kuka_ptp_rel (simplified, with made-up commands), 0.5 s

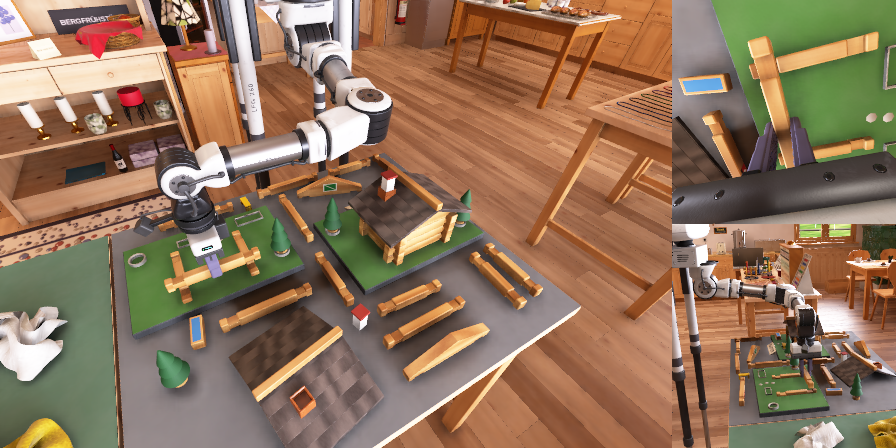R joints -7 82 90 91 98 89 -3, 671 -347 863, 0 -1 -100, -99 -15 0, 17. Torso joints 663. Base. Camera 1160 -268 1372, -69 26 -67, 35 94 0

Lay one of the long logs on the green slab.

PTP_REL {A1 0.27, A2 -1.31, A3 1.90, A4 -0.95, A5 1.40, A6 -1.32, A7 0.32}
GRIP(0.1)
